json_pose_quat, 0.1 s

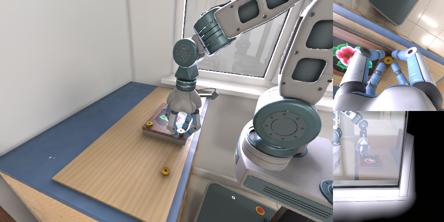R 370 142 63, 0 0 -100, 18 98 0, 32, tips 0 -26 157, 25 0 158, 0 25 157, -25 0 158. Base. Camera 216 545 393, 40 -76 -51, -87 -49 4
{"arm": {"position": [0.370, 0.142, 0.063], "rotation": [0.000, 0.090, 0.996, 0.002], "gripper": 0.032, "thumb": [0.000, -0.026, 0.157], "index": [0.025, 0.000, 0.158], "middle": [0.000, 0.025, 0.157], "ring": [-0.025, 0.000, 0.158]}, "base": [0.000, 0.000, 0.000]}

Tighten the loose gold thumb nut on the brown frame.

{"arm": {"position": [0.370, 0.143, 0.063], "rotation": [0.000, -0.171, 0.985, 0.002], "middle": [0.000, 0.025, 0.158]}}
